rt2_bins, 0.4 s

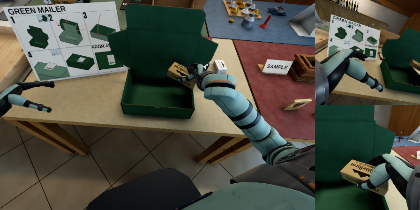R 468 -287 152, 58 40 -71, 60 -80 4, 49, tips 13 8 104, 17 69 105, 3 69 105. L 473 165 202, -6 -89 -46, -100 5 4, 81, tips 13 10 103, 18 -89 104, 3 -89 105. Base. Head -21 50. Camera 136 -28 558, 48 -23 -84, -36 -93 5

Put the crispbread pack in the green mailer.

0 162 193 120 127 133 183 149 128 128 128 128 128 128 128 128 128 128 128 128 128 128 128 0 128 128 128 128 128 128 128 128 128 128 128 128 128 128
